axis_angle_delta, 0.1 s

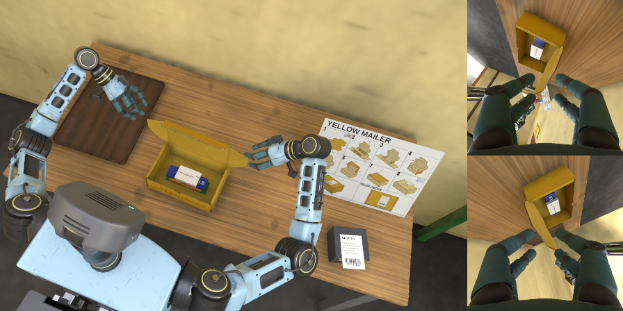R 529 -207 1063, -4 70 -71, -91 27 31, 30, tips 19 -23 131, 19 23 131, -19 23 131, -19 -23 131. L 533 200 1063, -5 -70 -72, 92 25 -31, 30, tips 18 23 132, 19 -23 131, -19 -23 131, -19 23 131. Base. Camera -51 -244 2085, 47 8 -88, 36 -93 10

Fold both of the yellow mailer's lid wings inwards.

right position: 1.2 0.6 -1.3; rotation: -0.32 -0.72 0.62 23.4; gripper: 3.0; thumb: 0.0 -0.1 0.0; index: 0.0 0.0 0.0; middle: 0.0 0.0 0.0; ring: 0.0 -0.1 0.0
left position: 1.2 -0.6 -1.3; rotation: 0.28 -0.74 -0.61 23.5; gripper: 3.0; thumb: 0.0 0.1 0.0; index: 0.0 0.0 0.0; middle: 0.0 0.0 0.0; ring: 0.0 0.1 0.0
base: 0.0 0.0 0.0
